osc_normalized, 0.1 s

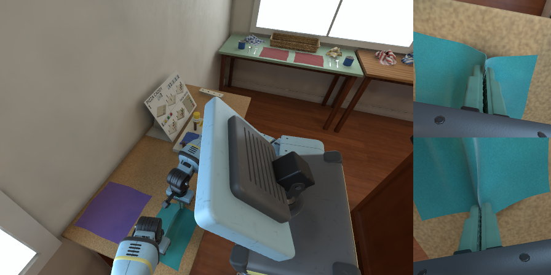R 455 -107 841, 0 -1 -100, 100 -6 0, 2. L 467 103 839, 0 0 -100, 100 -7 0, 2. Base. Camera 212 329 1749, 21 -69 -69, -95 -32 3

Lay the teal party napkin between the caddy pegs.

[0.002, 0.002, 0.087, 0.000, 0.000, 0.000, 1.00, 0.000, -0.001, 0.087, 0.000, 0.000, 0.000, 1.00, 0.000, 0.000, 0.000]
